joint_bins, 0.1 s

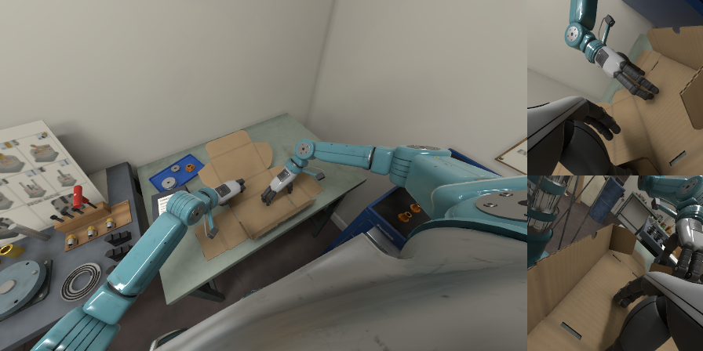R joints 47 51 -68 82 103 -58 -81, 415 -243 16, 0 1 -100, -5 100 1, 90, tips 15 -6 124, 21 99 125, 4 100 124. L joints 34 10 -56 91 30 -46 -23, 464 -78 69, 37 -13 -92, -26 94 -23, 55, tips 15 -12 124, 21 -81 125, 4 -82 125. Torso joints 366. Base. Head -26 52. Camera 115 -32 615, 56 -27 -79, -43 -90 0

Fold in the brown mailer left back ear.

128 128 128 128 128 128 128 241 128 128 128 128 128 128 128 128 129 137 117 129 109 139 123 127 139 128 128 128 128 128 128 128 128 128 128 128 128 128 128 128
